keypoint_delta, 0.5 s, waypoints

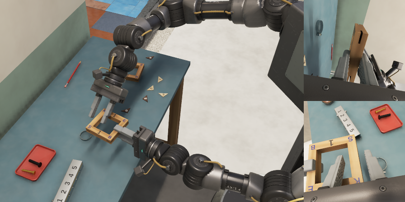R -171 877 757, -40 67 -63, -85 -1 52, 39. L -101 889 706, -85 1 52, 0 -100 0, 19. Camera 1014, 1 73 69, 100 -1 0

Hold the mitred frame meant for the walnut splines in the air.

R504487504507501494488501507 L500500500500518500500479500
